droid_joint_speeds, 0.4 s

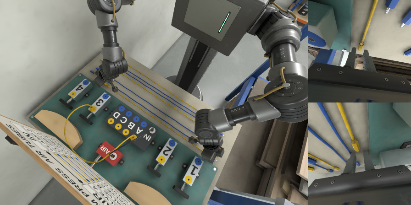R joints 100 10 -142 80 -72 5 -114, 576 -332 17, 2 -53 -85, 100 4 0, 21. L joints 102 19 -139 86 -75 1 -116, 557 393 32, -1 53 -85, -100 -1 1, 21. Torso joints 740. Base. Camera 809 159 768, -37 -20 -91, -59 80 7

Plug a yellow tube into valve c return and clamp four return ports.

[-0.02, -0.11, 0.05, -0.03, -0.05, 0.04, 0.07, 0.81, -0.05, -0.01, -0.01, -0.04, 0.03, -0.02, 0.00, 0.81, 0.000, 0.000, 0.000, 0.000]
